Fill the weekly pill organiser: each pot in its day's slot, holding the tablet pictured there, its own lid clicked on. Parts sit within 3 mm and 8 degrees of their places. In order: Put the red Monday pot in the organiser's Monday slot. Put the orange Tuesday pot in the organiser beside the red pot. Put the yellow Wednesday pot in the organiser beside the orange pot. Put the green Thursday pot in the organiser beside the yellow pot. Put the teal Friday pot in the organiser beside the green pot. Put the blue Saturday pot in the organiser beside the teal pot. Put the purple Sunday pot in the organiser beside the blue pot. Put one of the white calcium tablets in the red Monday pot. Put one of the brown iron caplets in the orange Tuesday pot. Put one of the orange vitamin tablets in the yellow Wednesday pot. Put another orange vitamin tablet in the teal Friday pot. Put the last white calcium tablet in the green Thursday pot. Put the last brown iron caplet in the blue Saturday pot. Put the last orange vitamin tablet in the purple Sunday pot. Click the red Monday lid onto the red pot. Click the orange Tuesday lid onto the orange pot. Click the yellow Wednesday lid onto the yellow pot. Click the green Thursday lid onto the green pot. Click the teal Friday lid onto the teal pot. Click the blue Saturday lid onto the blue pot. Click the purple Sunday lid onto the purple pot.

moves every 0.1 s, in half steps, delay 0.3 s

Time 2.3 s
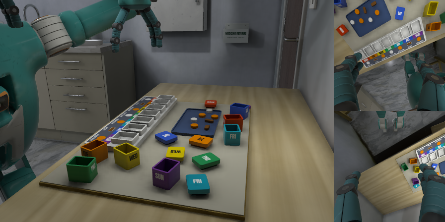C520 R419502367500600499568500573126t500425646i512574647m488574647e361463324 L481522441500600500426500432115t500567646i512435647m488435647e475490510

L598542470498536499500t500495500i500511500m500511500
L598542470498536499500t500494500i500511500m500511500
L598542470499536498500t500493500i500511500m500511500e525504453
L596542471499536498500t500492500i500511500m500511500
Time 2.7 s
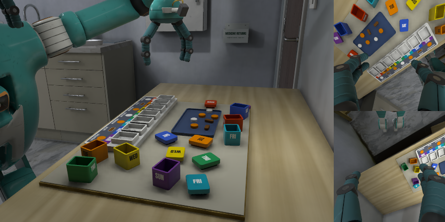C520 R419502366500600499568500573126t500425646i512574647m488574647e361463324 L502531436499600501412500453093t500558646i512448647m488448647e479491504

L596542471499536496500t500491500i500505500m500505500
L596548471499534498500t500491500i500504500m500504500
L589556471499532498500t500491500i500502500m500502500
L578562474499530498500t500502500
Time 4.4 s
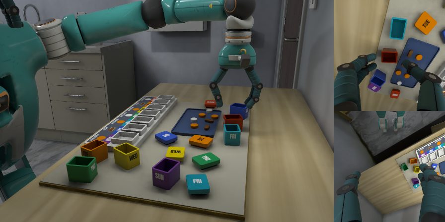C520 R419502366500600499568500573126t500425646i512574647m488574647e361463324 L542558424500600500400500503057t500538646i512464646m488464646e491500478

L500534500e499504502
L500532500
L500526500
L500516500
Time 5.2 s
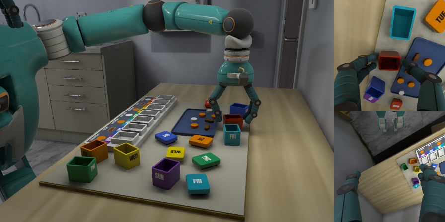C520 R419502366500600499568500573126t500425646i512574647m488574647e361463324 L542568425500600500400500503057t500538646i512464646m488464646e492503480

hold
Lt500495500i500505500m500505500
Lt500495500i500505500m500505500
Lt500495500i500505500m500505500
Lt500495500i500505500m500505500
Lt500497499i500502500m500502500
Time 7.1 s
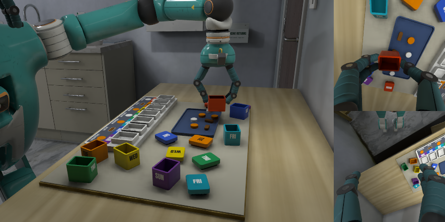C520 R419502367500600499568500573126t500425646i512574647m488574647e361463324 L531558439501600500400501510041t500529645i512471646m488471646e485498498

L435502582501510502500
L435502582500512500500e422494572
L435502582500512500500e418498567
L435502581499510502500e412502562
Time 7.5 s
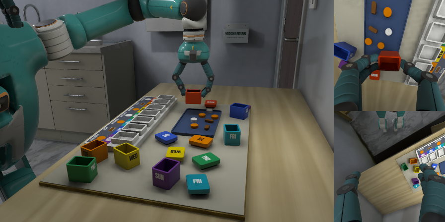C520 R419502366500600499568500573126t500425646i512574647m488574647e361463324 L516558457500600500401500517041t500529645i512471646m488471646e472495516

L442504572501508502500
L458508553501506502500
L476508530501504502500
L491504511
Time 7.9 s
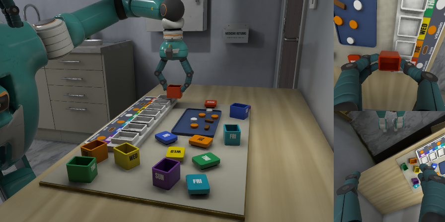C520 R419502366500600499568500573126t500425646i512574647m488574647e361462324 L502558475501600500403501525041t500529645i512471646m488471646e454494531

L499500502
hold
hold
hold
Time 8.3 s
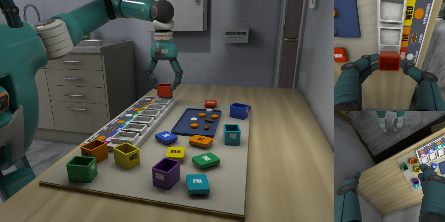C520 R419502366500600499568500573126t500425646i512574647m488574647e361463324 L496559482500600500404500528041t500529645i512471646m488471646e445494536

hold
L502504501
L504506505
L501508504
L501510502
L500512500
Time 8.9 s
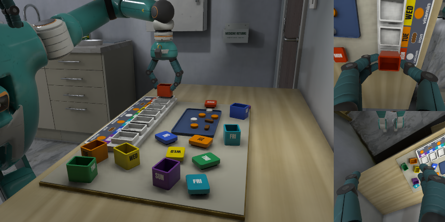C520 R419502366500600499568500573126t500425646i512574647m488574647e361463324 L496559482500600500404500528041t500529645i512471646m488471646e445494536

L500512500
L500512500
L500512500
L500510500
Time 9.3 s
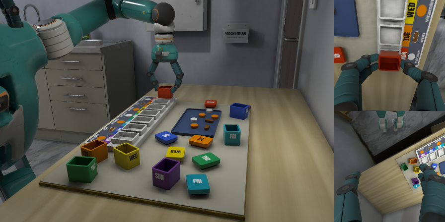C520 R419502366500600499568500573126t500425646i512574647m488574647e361463324 L496561483500600500404500528041t500529645i512471646m488471646e445494536

hold
hold
L500502500t500486497i500511498m500511498
Lt500495499i500504499m500504499
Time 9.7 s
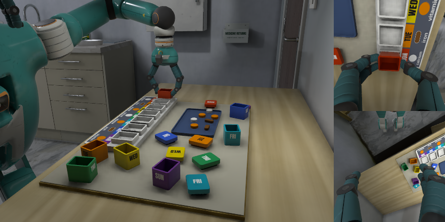C520 R419502366500600499568500573126t500425646i512574647m488574647e361463324 L496564483500600500404500528041t500529645i512471646m488471646e445494535

Lt500501500i500499500m500499500
L500500500t500502500i500498500m500498500
Lt500503500i500497500m500497500
L499494498t500504500i500496500m500496500
L496476495500498500500t500506500i500494500m500494500
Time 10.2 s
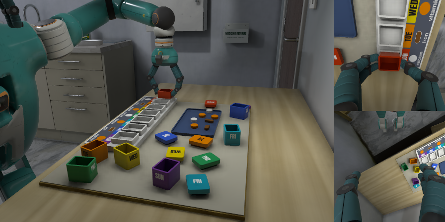C520 R419502366500600499568500573126t500425646i512574647m488574647e361463324 L496564483500600500404500528045t500531645i512469646m488470646e445494536

L492458481500494500500
L480460448500480500500e522502491
L466474414500468500500e545502478
L460488397500462500500e559498467
L459496393500460500500e570498456
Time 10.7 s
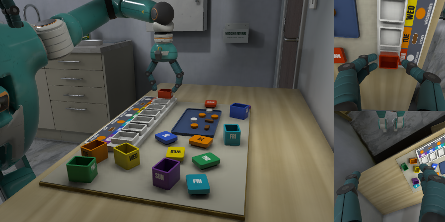C520 R419502366500600499568500573126t500425646i512574647m488574647e361463324 L496559481500600500403500526055t500537645i512464646m488465646e445493535

L457500394501460502500
L458500396500460500500
L460500395500460500500
L459498393498460501500
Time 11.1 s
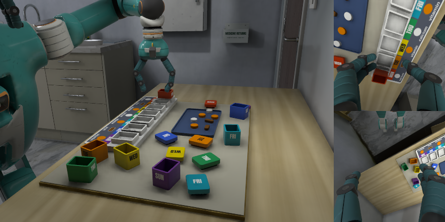C520 R419502366500600499568500573126t500425646i512574647m488574647e361463324 L488556461501600500400501500058t500538645i512463646m488463646e457493529

L457500394498458501500
L458500396500458500500
L460500395500460500500e561504383
L460500395498460501500e547500379
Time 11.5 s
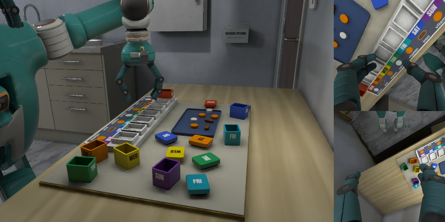C520 R419502366500600499568500573126t500425646i512574647m488574647e361463324 L479556438500600500404500472058t500538645i512463646m488463646e475494512

L460498395498460501500e537502380
L458500396500460500500e527504375
L458506396500460500500e514500374
L459512400498462501500
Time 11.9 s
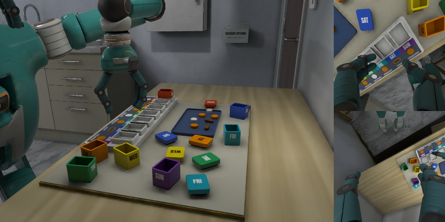C520 R419502366500600499568501573126t500425646i512574647m488574647e362463324 L470556416500600500417500445058t500538645i512463646m488463646e488496487

L471520425498472499500
L483528457499482498500
L492520481
L498506494498498501500
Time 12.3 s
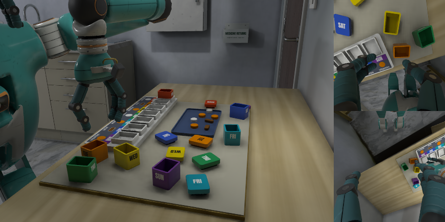C520 R419502366500600499568500573126t500425646i512574647m488574647e361462324 L461557393500600501436500423058t500538645i512463646m488463646e491496461

hold
hold
L500518500
L500534500500502500500
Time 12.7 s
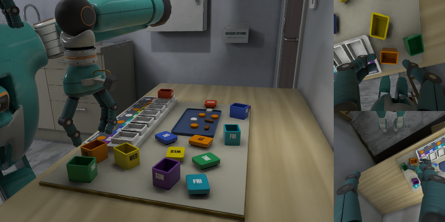C520 R419502366500600499568500573126t500425646i512574647m488574647e361463324 L458561387500600500442500418058t500538645i512463646m488463646e491498453

L501536502
L500528500
L500516500
hold
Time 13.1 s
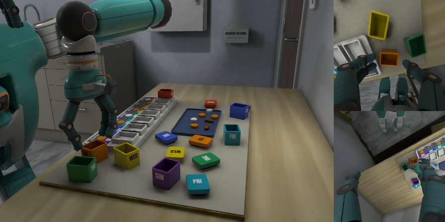C520 R419502366500600499568500573126t500425646i512574647m488574647e361463324 L458564387500600500442500419058t500538645i512463646m488463646e492500453

L500500500
hold
Lt500496500i500504500m500504500
Lt500495500i500505500m500505500
hold
Lt500495500i500505500m500505500
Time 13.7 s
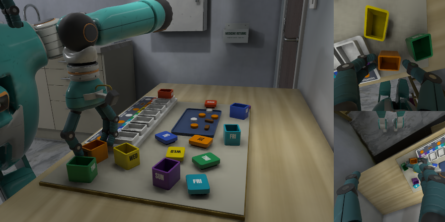C520 R419502366500600499568500573126t500425646i512574647m488574647e361463324 L458568388500600500441500419058t500538645i512463646m488463646e492502453

Lt500495500i500505500m500505500
Lt500495500i500505500m500505500
Lt500501500i500501500m500501500
Lt500494498i500504499m500504499
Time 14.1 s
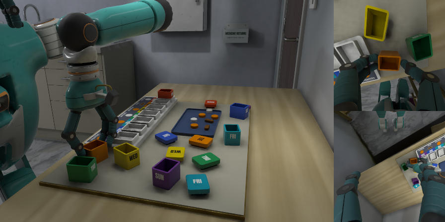C520 R419502366500600499568500573126t500425646i512574647m488574647e361463324 L458568388500600500441500419047t500532645i512469646m488469646e492502453

Lt500487497i500509498m500509498
Lt500481495i500513497m500513497
L501496502
L501474504t500483495i500514497m500514497
L505452511500492500500
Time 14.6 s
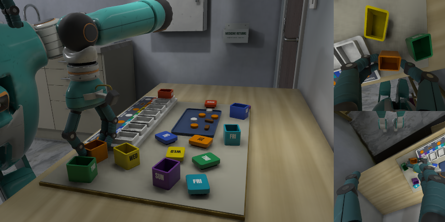C520 R419502366500600499568500573126t500425646i512574647m488574647e361463324 L458568388500600500441500419042t500530645i512471646m488471646e492502453

L517446543500472500500
L529454575500450500500e496466591
L540472597501436502500
L542490602501432502500
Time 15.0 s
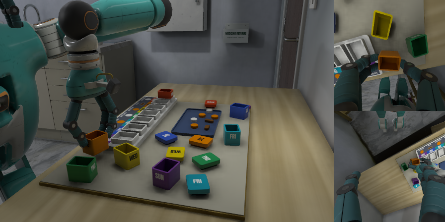C520 R419502366500600499568500573126t500425646i512574647m488574647e361463324 L459561389500600500445500416041t500529645i512471646m488471646e492499455

L542500604500430500500
L542500604500430500500
L542500604501430502500
L544500604501432502500
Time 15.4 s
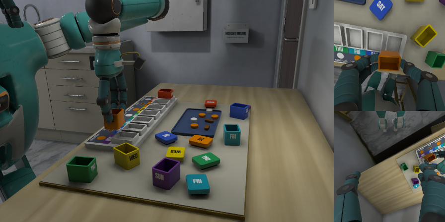C520 R419502367500600499568500573126t500425646i512574647m488574647e361463324 L468556410500600500489500401041t500529645i512471646m488471646e490495478

L544502604502430499500
L542500604502430499500
L542500604500432500500
L544500604500430500500e423502576
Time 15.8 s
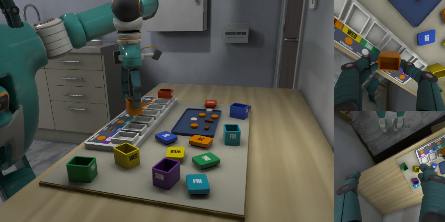C520 R419502366500600499568500573126t500425646i512574647m488574647e361463324 L477556432500600499540499408041t500529645i512471646m488471646e480494504

L544502602501430502500e427506564
L540506598501434502500e432504550
L532512578502448499500e449498532
L521514550502466499500e470498518
